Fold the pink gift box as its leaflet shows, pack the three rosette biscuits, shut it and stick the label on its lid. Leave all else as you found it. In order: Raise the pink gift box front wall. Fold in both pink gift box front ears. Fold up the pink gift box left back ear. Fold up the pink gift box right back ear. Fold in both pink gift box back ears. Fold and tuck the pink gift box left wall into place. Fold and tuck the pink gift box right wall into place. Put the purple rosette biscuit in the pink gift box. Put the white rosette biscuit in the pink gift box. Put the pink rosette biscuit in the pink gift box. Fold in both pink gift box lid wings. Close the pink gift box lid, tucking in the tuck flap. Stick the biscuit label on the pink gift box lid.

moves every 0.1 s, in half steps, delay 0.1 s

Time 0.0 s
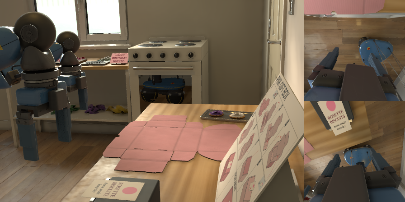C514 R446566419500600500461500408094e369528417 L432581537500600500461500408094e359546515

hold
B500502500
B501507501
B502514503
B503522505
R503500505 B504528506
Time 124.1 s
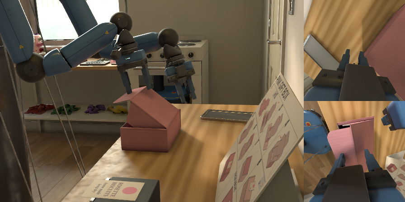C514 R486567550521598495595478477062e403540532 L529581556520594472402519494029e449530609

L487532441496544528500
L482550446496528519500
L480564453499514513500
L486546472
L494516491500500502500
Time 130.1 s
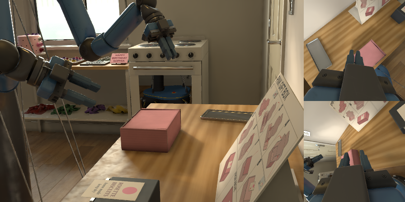C514 R462549460586544525478577440030e385542516 L514537552536579450412510453008e436537614

R475468401543522481496 L482446510488484503503
R475468401546518478500 L482446510488484501503
R475466401548514477497 L482446512488482501492
R475466403548512477500 L482448512488484503500
R477470413546510478500 L484454510488486503500
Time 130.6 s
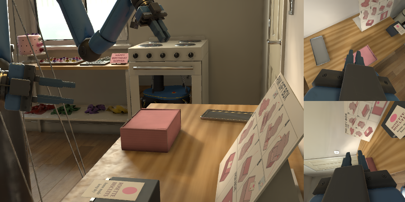C514 R455539432596515523489598483023e386537495 L509522555544573447421503438011e436537614

R485482448528504488500 L491472506
R497494484507502496500 L497492503498498498500
L500500502
L500500502500500500500
hold
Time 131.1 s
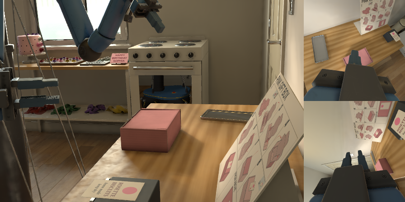C514 R453536422598503521497600501023e386535490 L507517556547570446424500434000e436537614

hold
hold
hold
hold
L500498500
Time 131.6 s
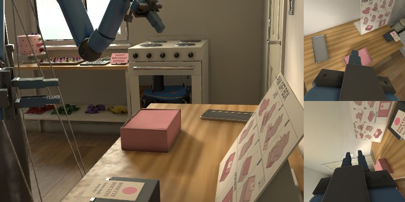C514 R453536422598503521497600501023e386535490 L507517556546571447424500435000e436536614

hold
L498498500
hold
hold
R498500500
R498506500 L500506500
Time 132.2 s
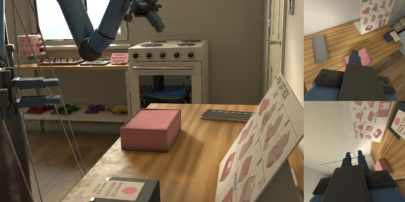C514 R453536422598503521497600501023e386535490 L507517556546571447424500435000e436536614

R500516500e500516498 L500516500e502516500
R500526500e500530498 L500526500e503530497
R500536500e500538500 L500536500e502538500
R500544500e500538500 L502544500e497540503
R500548500e500540500 L500548500e495542503
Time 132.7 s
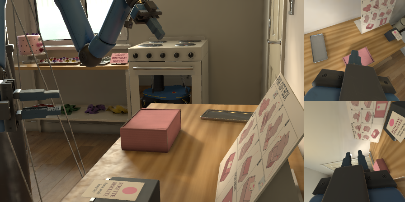C514 R453545422598503521497600500023e386543490 L507525556546571447424500435000e435544614

R500544500e500540498 L498544502e497542503
R500540500e500540498 L498542502e500540500
R500540500e500540500 L500540500e500540500
R500540500e500540500 L500540500e500540500
R500538500e500540500 L500538500e502540500
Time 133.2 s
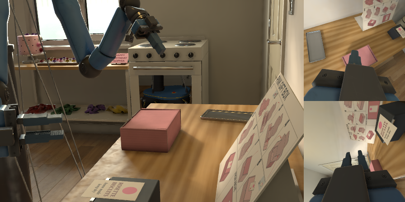C514 R453557422598503521497600501023e386554490 L507538556546571447424500435000e435556614

R500538500e500540500 L500538500e502540500
R500538502e500540500 L500540500e500540500
R500540502e500540500 L500540500e500540500
R500540500e500540500 L498540500e500540500
R500538500e500540498 L498538500e502540500
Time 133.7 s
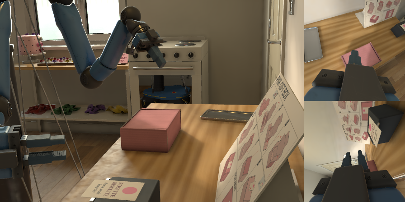C514 R453569422598503521497600501023e386565490 L507549556546571447424500435000e435567614

R498538500e500540498 L500540500e502540500
R498540500e500540500 L500538500e502540500
R500540500e500540500 L500538500e502540500
R500538500e500540500 L500538500e502540500
R500534500e500540498 L500536500e503538497
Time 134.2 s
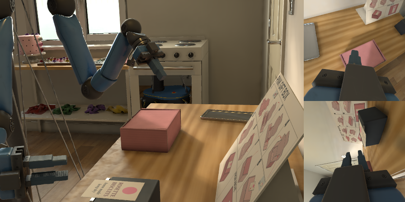C514 R453580422598503521497600501023e386577490 L507560556546571447424500435000e435579614

R500526500e500540498 L500528500e509536494
R500516500e500528500 L500516500e507524496
hold
hold
L498502502
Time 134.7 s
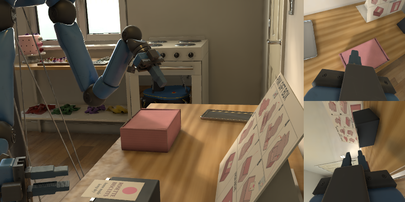C514 R453584422598503521497600501023e386582490 L507564556546571446424500435000e436584613

hold
R500502500
R504506499
R518518496
R531530491
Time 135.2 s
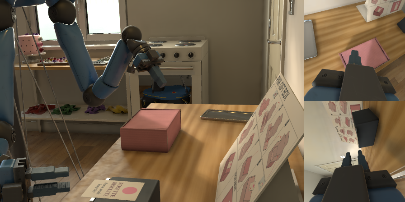C514 R455586422598503521497600500023e387582489 L507564556546571447424500435000e436584614

R539524490
R543512489
R533506491500500502500
R522502495
R510498498
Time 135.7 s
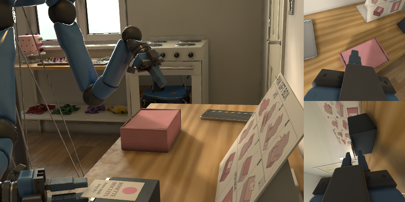C514 R464589420598504521496600501023e390580485 L507564556546571447424500435000e436584614

hold
hold
R498500500500500500477
hold
hold
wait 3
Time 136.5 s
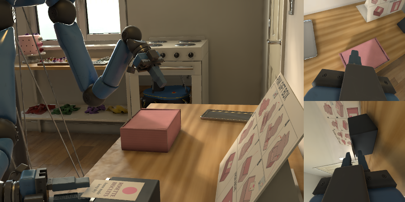C514 R464589419598504521496600501022e391580485 L507564556546571447424500435000e436584614

hold
hold
hold
hold
R490498502 L501500496
